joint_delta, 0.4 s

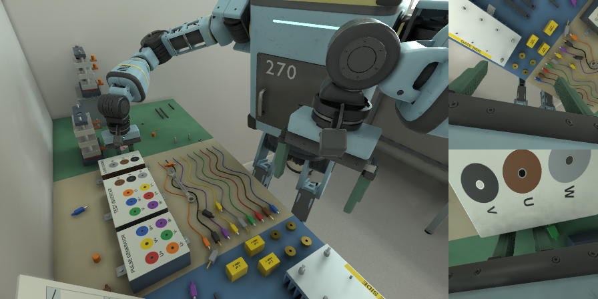R joints 55 66 -70 93 71 -69 -42, 397 -441 12, 0 0 -100, 94 -35 0, 27. L joints 95 44 -78 117 -90 99 -107, 393 180 268, 0 0 -100, 0 -100 0, 110. Torso joints 506. Base. Camera 712 235 529, -66 -50 -56, -63 78 4

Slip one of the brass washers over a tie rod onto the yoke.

R499499499498499503499473 L500499500499500500500500 B500500500
